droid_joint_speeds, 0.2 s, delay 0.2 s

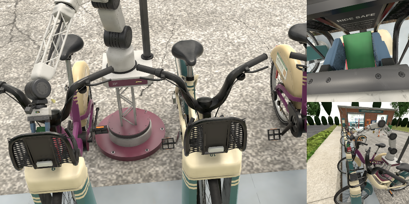R joints 21 18 24 79 37 23 -50, 1013 -329 1042, 67 0 -74, 0 -100 0, 50. Camera 2348 152 2256, -77 2 -63, 6 100 -5

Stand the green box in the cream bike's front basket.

[0.00, -0.02, -0.08, -0.02, -0.15, 0.10, 0.16, 0.53]
